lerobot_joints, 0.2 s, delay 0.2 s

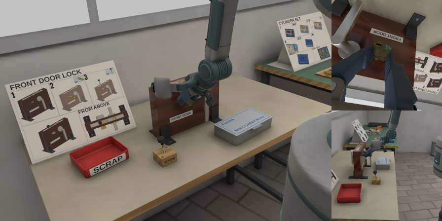R joints 2 53 115 -3 -37 1, 684 -10 937, 75 1 -66, -2 100 0, 32. Torso joints 326. Camera -143 516 1379, 79 -43 -44, -51 -86 -7
{"j1.pos": 1.7, "j2.pos": 53.5, "j3.pos": 114.8, "j4.pos": -3.5, "j5.pos": -37.1, "j6.pos": 0.8, "grip.pos": 36, "t1.pos": 326.3}

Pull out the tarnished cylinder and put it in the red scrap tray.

{"j1.pos": 0.1, "j2.pos": 51.9, "j3.pos": 122.3, "j4.pos": -1.6, "j5.pos": -42.4, "j6.pos": -0.2, "grip.pos": 0, "t1.pos": 326.3}
